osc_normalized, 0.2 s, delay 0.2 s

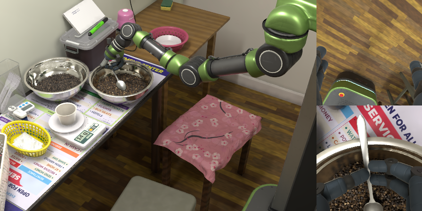R 20 -967 814, -16 -27 -95, -87 50 1, 0, tips 0 -9 128, 12 7 130, -12 7 131. L 718 221 646, 3 -1 -100, 45 -89 2, 126, tips 0 75 145, 12 -74 147, -12 -74 147. Camera 1275 26 1881, -67 -40 -63, -52 85 1

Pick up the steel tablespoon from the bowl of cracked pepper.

[-0.002, 0.004, 0.065, -0.196, -0.015, 0.069, 0.99, 0.000, 0.000, 0.000, 0.000, 0.000, 0.000, 0.000, 0.000, 0.000, 0.000, 0.000, 0.000, 0.000, 0.000, 0.000, -1.00, 0.000, 0.000, 0.000, 0.000, 0.000, 0.000, 0.000, 0.000, 0.000]
